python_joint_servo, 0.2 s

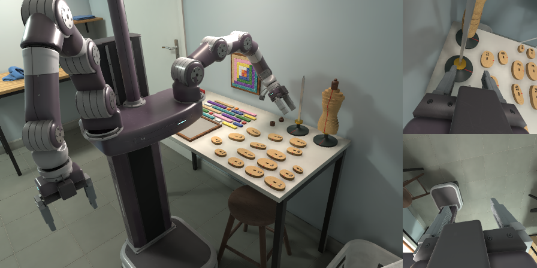R joints 41 14 17 116 0 32 -41, 306 -400 1006, 0 0 -100, 0 -100 0, 94. L joints 91 68 11 63 -121 -58 52, 212 690 878, 73 -1 -69, 5 -100 7, 61. Torso joints 746. Base. Camera 941 -494 1514, -67 56 -49, 66 75 -6
right.servo_j([0.711, 0.248, 0.305, 2.027, -0.001, 0.563, -0.711])
right.gripper.move(0.094)
left.servo_j([1.590, 1.181, 0.200, 1.100, -2.116, -1.015, 0.906])
left.gripper.move(0.061)
torso.move(0.746)
base.move(0.000, 0.000, 0.000)

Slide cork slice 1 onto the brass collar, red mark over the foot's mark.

right.servo_j([0.710, 0.247, 0.305, 2.027, 0.000, 0.563, -0.710])
left.servo_j([1.590, 1.014, 0.347, 1.345, -1.897, -0.958, 0.792])
